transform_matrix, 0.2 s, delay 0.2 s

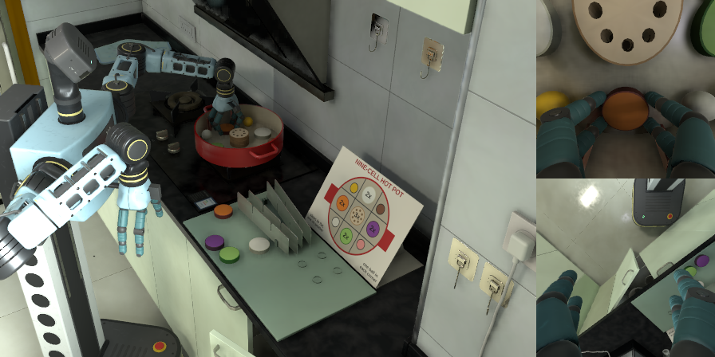R 329 -291 339, 0 0 -100, 0 100 0, 112, tips 19 -66 131, 19 66 131, -19 66 131, -19 -66 131. L 302 577 89, -3 3 -100, -75 -67 0, 45, tips 19 30 131, 19 -31 131, -19 -31 131, -19 31 131. Base. Camera 784 -1273 1213, -14 80 -58, 98 18 0
right matrix: -1.000 0.000 0.000 0.329 0.000 1.000 0.002 -0.291 0.000 0.002 -1.000 0.339; gripper: 0.112; thumb: 0.019 -0.066 0.131; index: 0.019 0.066 0.131; middle: -0.019 0.066 0.131; ring: -0.019 -0.066 0.131
left matrix: 0.666 -0.746 -0.029 0.302 -0.745 -0.666 0.030 0.577 -0.041 0.002 -0.999 0.089; gripper: 0.045; thumb: 0.019 0.030 0.131; index: 0.019 -0.031 0.131; middle: -0.019 -0.031 0.131; ring: -0.019 0.031 0.131
base: 0.000 0.000 0.000

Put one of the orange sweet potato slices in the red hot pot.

right matrix: -1.000 0.000 0.000 0.329 0.000 1.000 0.003 -0.291 0.000 0.003 -1.000 0.339
left matrix: 0.666 -0.746 -0.028 0.302 -0.745 -0.666 0.030 0.577 -0.041 0.001 -0.999 0.089; gripper: 0.054; thumb: 0.019 0.035 0.131; index: 0.019 -0.035 0.131; middle: -0.019 -0.035 0.131; ring: -0.019 0.034 0.131
